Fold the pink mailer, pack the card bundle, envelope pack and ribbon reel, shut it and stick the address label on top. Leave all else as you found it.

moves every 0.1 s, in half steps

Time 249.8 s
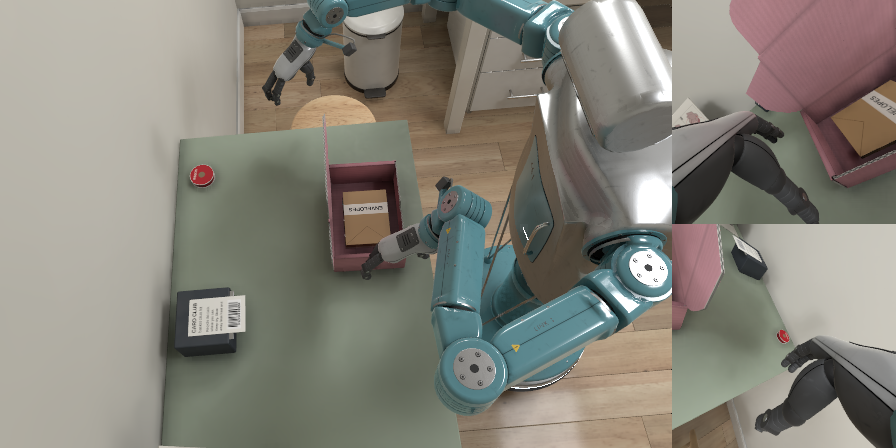C563 R469754465494599509416500445077t515501625i521593626m504594625e557714502 L523758357500600500597500525096t515514622i521395624m504392625e542705290

R517498527500508500500 B497493519
R519502529500508500500 B498493519
R517502530499508499500 B498492520
R517500530500508500500 B497492520
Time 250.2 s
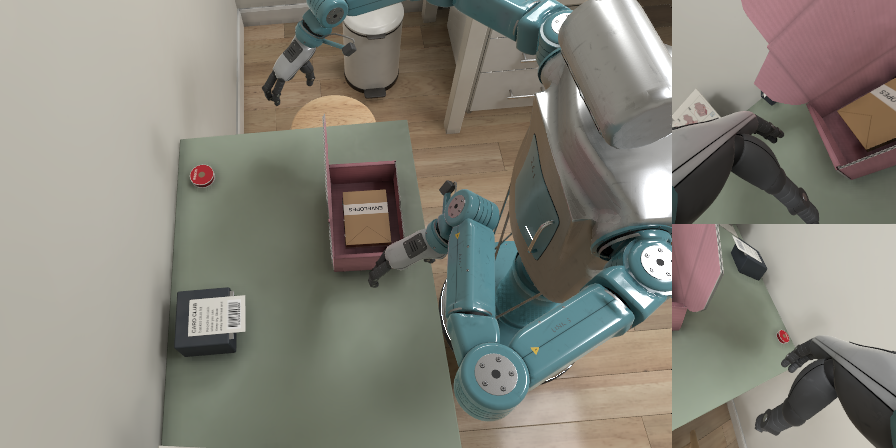C563 R469754465494599508416500445077t515501625i521593626m504594625e556714505 L526758354500600500595500531096t515514622i521394624m504392625e549705289

R519498532500508500500 B497492521
R520500533500508500500 B497492521
R519502532501510499500 B497492522
R519500535500510500500 B497492522
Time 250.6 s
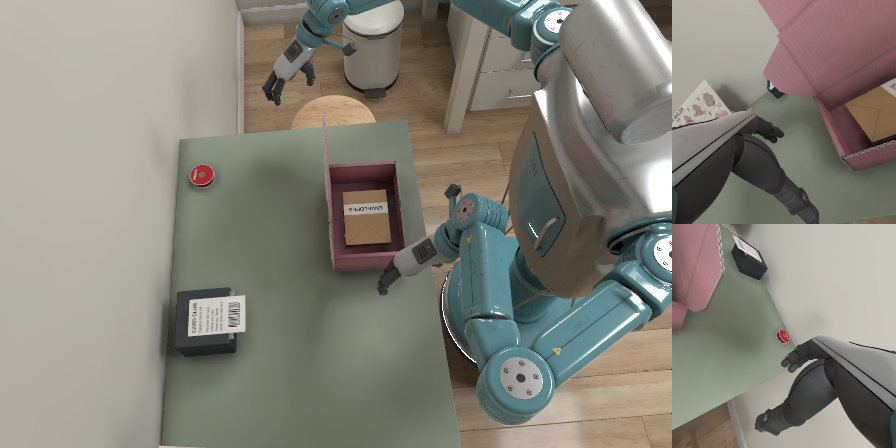C563 R469754465494599509416500445077t515501625i521593626m504594625e554713508 L530758351500600500593500538096t515514622i521394624m504392625e558705287

R520498533500508500500 B497492522
R521500535500510500500 B497491522
R521500535500510500500 B497491523
R520500536500510500500 B498491523
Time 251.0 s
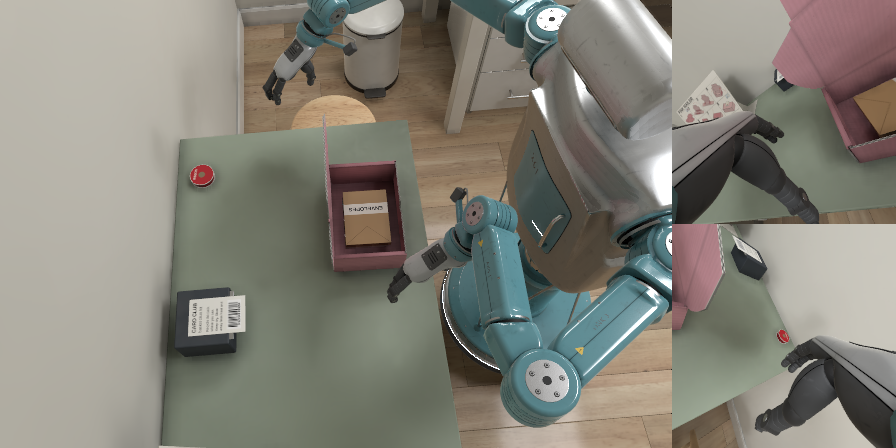C563 R469754465494599509416500445077t515501625i521593626m504594625e553713512 L534758348500600500590500544096t515514622i521394624m504392625e566705286

R520500536500510500500 B497491524
R520502536499510499500 B497491524
R523500536500510500500 B497491524
R523500536500510500500 B497491524
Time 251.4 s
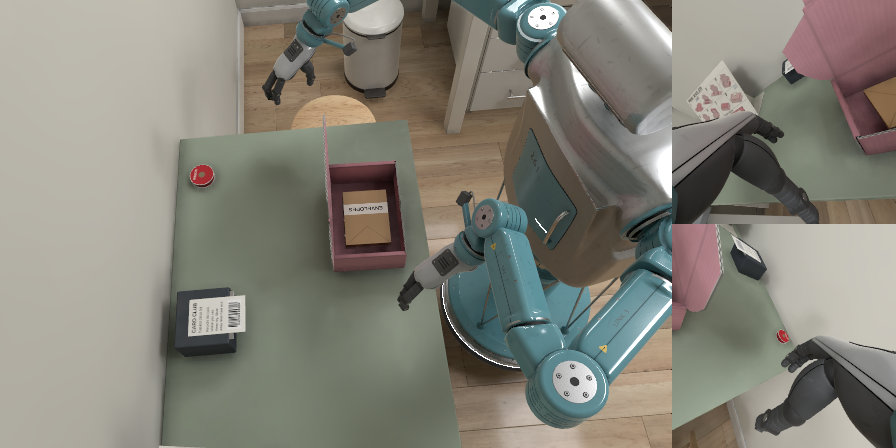C563 R469754465494599509416499445077t515501625i521593626m504594625e551712515 L539758345500600500586500551096t515514622i521394624m504392625e575705286

R523500536501510499500 B497491524
R523500536501510499500 B497491524
R521500537500510500500 B497491524
R521500537500510500500 B497491524
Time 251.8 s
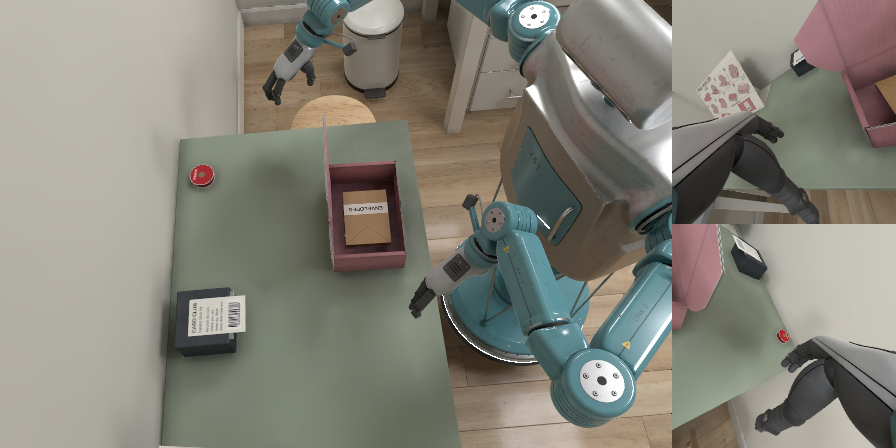C563 R469754465494599509416500445077t515501625i521593626m504594625e549710518 L543758342500600500582500557096t515514622i521394624m504392625e584705286

R521500537500510500500 B497490525
R521500537499510499500 B497490525
R521500537499510499500 B497491525
R523500536500510500500 B497491524
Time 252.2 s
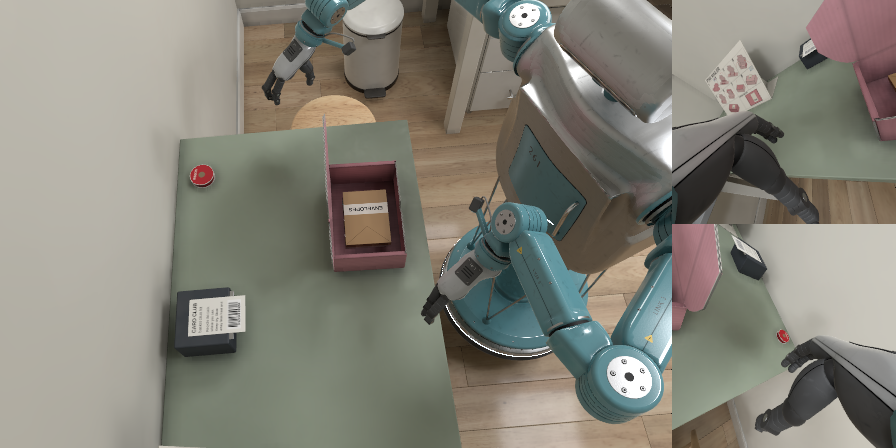C563 R469754465494599508416500445077t515501625i521593626m504594625e547708520 L548758339500600500577500563096t515514622i521394624m504392625e593705287

R523500536500510500500 B496491524
R521500537500510500500 B496491524
R521500537500510500500 B497491525
R523502536500510500500 B497491525
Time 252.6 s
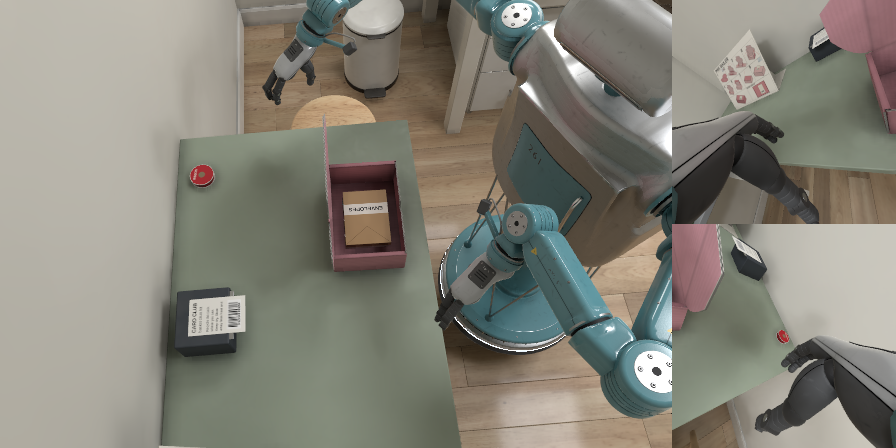C563 R469754465494599508416500445077t515501625i521593626m504594625e546705523 L554758338500600500572500569096t515514622i521394624m504392625e603705289

R521502535501510499500 B497491524
R523500536500510500500e533496518 B497490523
R520500536500510500500 B497490523
R520500536500510500500 B497491524
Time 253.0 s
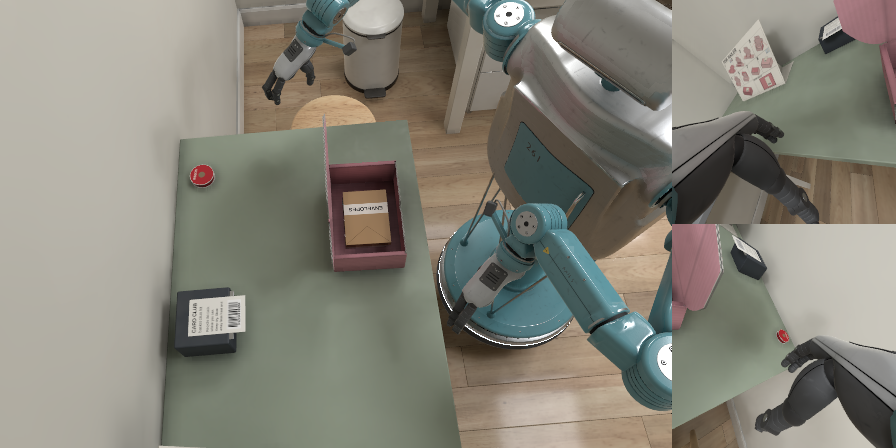C563 R469754465494599509416500445077t515501625i521593626m504594625e544704525 L558758337500600500568500574096t515514622i521394624m504392625e611705291

R521500535500510500500 B497492524
R521500535500508500500 B497492523
R520500536501508499500 B497491522
R519500535500510500500 B497491522
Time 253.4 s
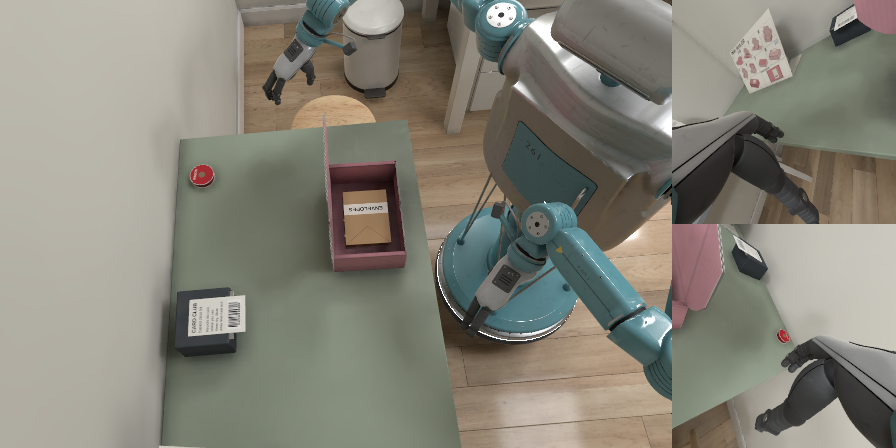C563 R469754466494599509416500445077t515501625i521593626m504594625e543701526 L564758335500600500561500579096t515514622i521394624m504392625e620705294

R520500533500510500500 B497492522
R522500532500508500500 B498492522
R519500532500508500500 B498492522
R516500532499510499500 B497492521
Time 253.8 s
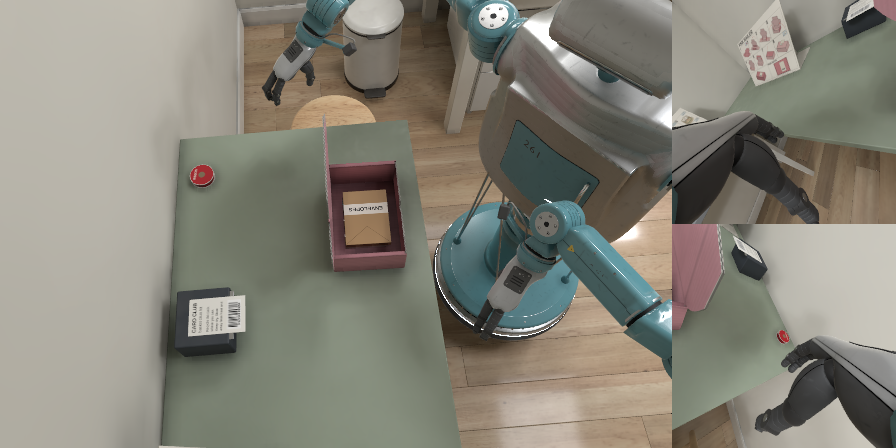C563 R469754465494599509416500445077t515501625i521593626m504594625e542699527 L569758334500600500556500583096t515514622i521394624m504392625e627705297

R519500532499508499500 B497492520
R520500530500508500500 B497492520
R517502530501508499500 B497493520
R516500529501508499500 B498493519
